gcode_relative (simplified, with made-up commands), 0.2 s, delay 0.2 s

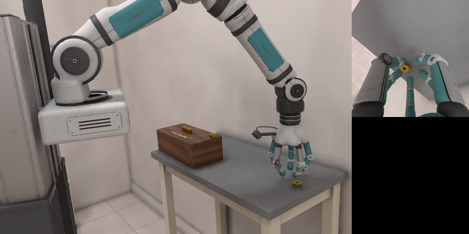R 639 -28 50, 0 0 -100, 95 30 0, 42, tips 0 -29 146, 28 -9 147, 17 23 146, -17 23 146, -28 -9 147. Base. Camera 136 -840 463, 19 95 -24, 97 -21 -8

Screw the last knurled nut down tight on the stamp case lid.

G91 G1 X0.5 Y-1.7 Z-3.6 A-0.4 B-0.3 C0.7 S41.6
